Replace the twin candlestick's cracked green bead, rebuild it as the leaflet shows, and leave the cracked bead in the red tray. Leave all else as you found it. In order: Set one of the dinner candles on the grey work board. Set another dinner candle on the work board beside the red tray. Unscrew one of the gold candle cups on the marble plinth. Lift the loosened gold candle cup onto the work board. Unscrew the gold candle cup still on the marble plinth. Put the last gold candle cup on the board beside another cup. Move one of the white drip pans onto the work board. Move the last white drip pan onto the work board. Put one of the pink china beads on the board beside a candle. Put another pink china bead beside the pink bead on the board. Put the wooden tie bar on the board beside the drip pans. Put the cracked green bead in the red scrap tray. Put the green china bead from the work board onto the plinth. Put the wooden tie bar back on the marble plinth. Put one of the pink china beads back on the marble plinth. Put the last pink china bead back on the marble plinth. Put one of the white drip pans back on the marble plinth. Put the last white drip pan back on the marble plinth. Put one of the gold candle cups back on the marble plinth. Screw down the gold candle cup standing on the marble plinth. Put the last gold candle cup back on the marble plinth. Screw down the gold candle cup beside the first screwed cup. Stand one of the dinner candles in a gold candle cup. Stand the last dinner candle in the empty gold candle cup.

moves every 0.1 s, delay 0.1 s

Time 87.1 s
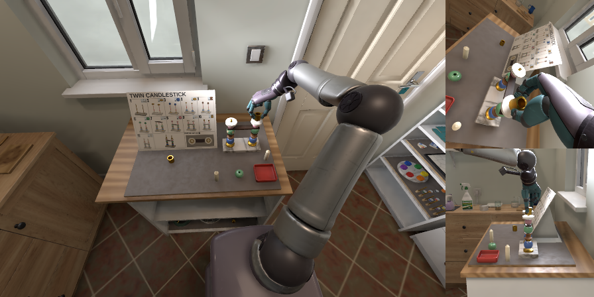C552 R540631398501600500400501505022t515528624i524564625m506566625r490543556l478542550e569557315 E496552

R500496499499458501500
R500497499499477500500
hold
R500498498500497500500
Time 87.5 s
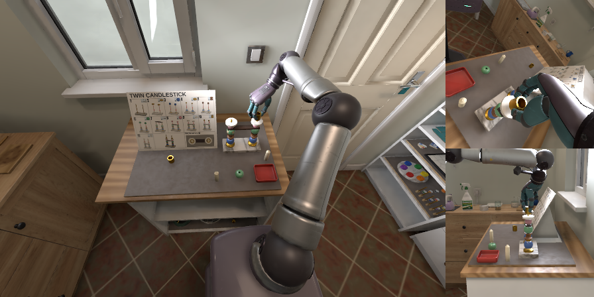C552 R540631398500600500412500452022t515528624i524565625m506566625r490543556l478542550e566569327 E496552

hold
R500499499
R500498499
R500496499
R500493499
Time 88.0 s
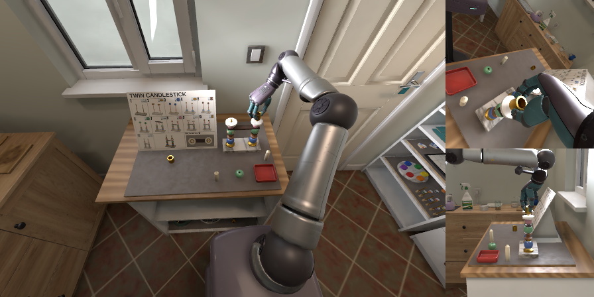C552 R540630398500600500414500450022t514528624i524564625m506566625r490543556l478542550e566570328 E496552

R500487499
R495484497
R480483491
R461487484500502500500
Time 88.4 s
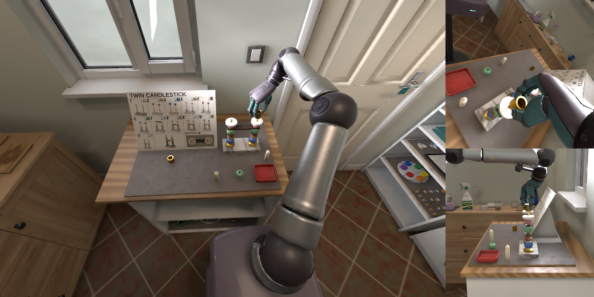C552 R540627398500600500414500450022t514528624i524564625m506566625r490543556l478542550e565569327 E496552

R441494476500503500500
R430502471500505500500
R424509469500506500500
R424515469500506501500
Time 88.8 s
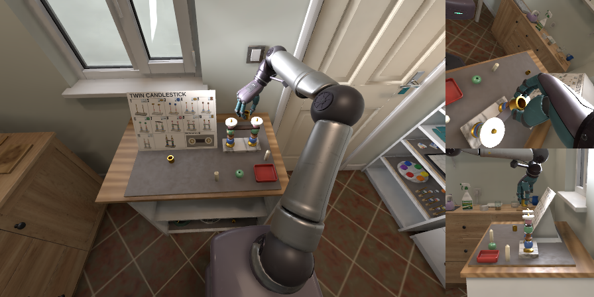C552 R523625391500600500412500452022t514528624i524564625m506566625r490543556l478542550e561561322 E496552

R425521470500507501500
R426526470500507501500
R427530471500507500500
R429534472501507500500
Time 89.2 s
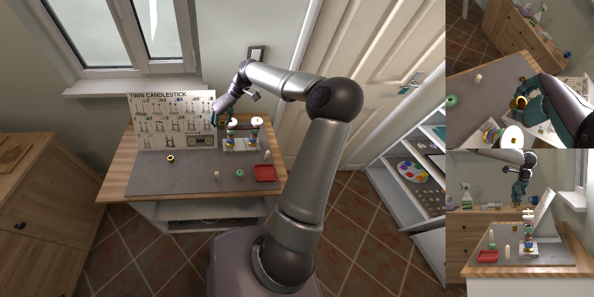C552 R496632381500600500409500459022t514528624i524564625m506566625r490543556l478542550e555555319 E496552

R431538472501507501500
R433541473501507501500
R436545474500507501500
R438549475500507501500
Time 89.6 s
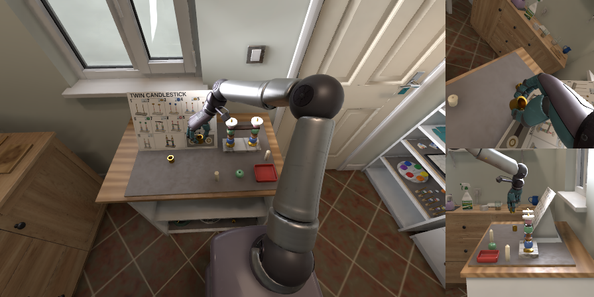C552 R472644372500600500406500467022t514528624i524564625m506566625r490543556l478542550e546555322 E496552

R441553476500507501500
R446556478501506500500
R455556481501504500500
R467552486t502519494i498491498
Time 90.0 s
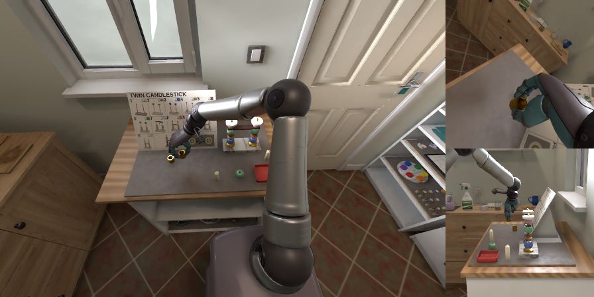C552 R451662364500600499403500475022t514528624i524564625m506566625r490543556l478542550e534562329 E496552

R481540492
R493526497500501501500
R499514499
R501507499
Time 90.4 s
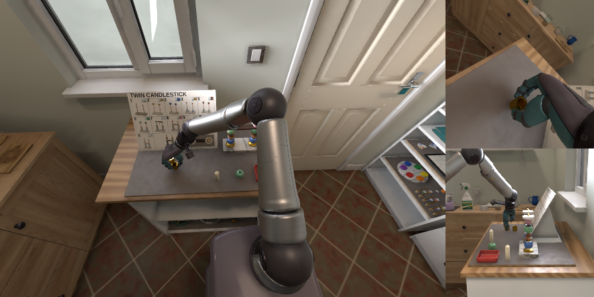C552 R442677360500600500403500476022t514528624i523565625m505566625r490543556l478542550e527571334 E496552

hold
R501500499501500500500
hold
hold
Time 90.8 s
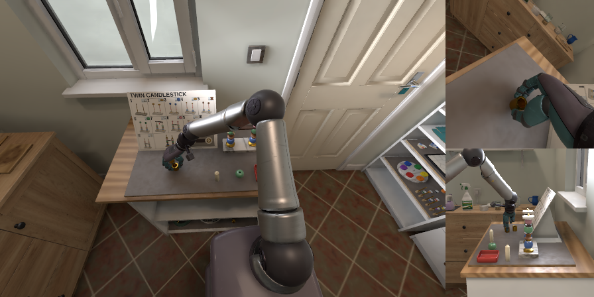C552 R442680360500600500403500477022t514528624i523565625m505566625r490543556l478542550e527572335 E496552

hold
hold
hold
R501498500
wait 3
R501496499t502513497i499493498m501493498
R501492499t500503500i500498500m500498500
